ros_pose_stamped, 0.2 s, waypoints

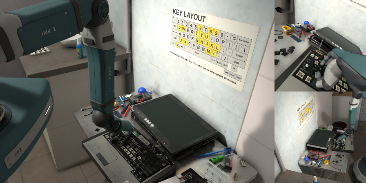R 275 414 26, -22 17 -96, 79 61 -7, 15, tips 17 26 107, 17 68 108, 7 43 74. Base. Camera 387 -313 695, -4 86 -51, 100 5 0
pose: {position: {x: 0.2751, y: 0.4137, z: 0.0258}, orientation: {x: -0.440, y: -0.887, z: -0.027, w: 0.135}}
gripper: {position: 0.0149}
thumb: {thumb_x: 0.0167, thumb_y: 0.0257, thumb_z: 0.1068}
index: {index_x: 0.0172, index_y: 0.0677, index_z: 0.1076}
middle: {middle_x: 0.0065, middle_y: 0.0434, middle_z: 0.0744}
base: {forward: 0.0000, left: 0.0000, turn_left: 0.000}

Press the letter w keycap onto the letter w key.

pose: {position: {x: 0.2752, y: 0.4139, z: 0.0297}, orientation: {x: -0.441, y: -0.887, z: -0.026, w: 0.134}}
gripper: {position: 0.0151}
thumb: {thumb_x: 0.0167, thumb_y: 0.0258, thumb_z: 0.1068}
index: {index_x: 0.0170, index_y: 0.0678, index_z: 0.1080}
middle: {middle_x: 0.0065, middle_y: 0.0435, middle_z: 0.0745}
